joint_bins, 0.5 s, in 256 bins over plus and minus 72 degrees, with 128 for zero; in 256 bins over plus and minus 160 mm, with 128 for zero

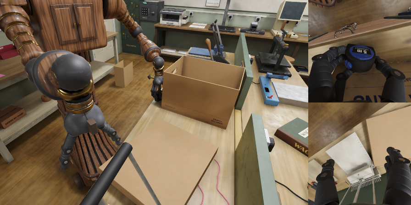R joints 53 0 61 0 -114 -90, 699 -237 1115, 0 0 -100, 0 100 0, 126, tips 0 -75 145, 23 74 147, 0 74 147, -23 74 147. L joints -33 47 110 38 -65 -66, 304 439 844, 12 1 -99, -15 99 -1, 68, tips 0 43 145, 23 -41 147, 0 -43 147, -23 1 144. Torso joints 917. Camera 1057 -345 1506, -59 58 -56, 68 73 3

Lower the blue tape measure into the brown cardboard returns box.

128 128 128 128 128 128 255 128 128 128 128 128 128 128 128 128 128 128 128 124 141 141 135 128 139 109 128 128 128 128 128 128 128 128 128 128 128 128 128
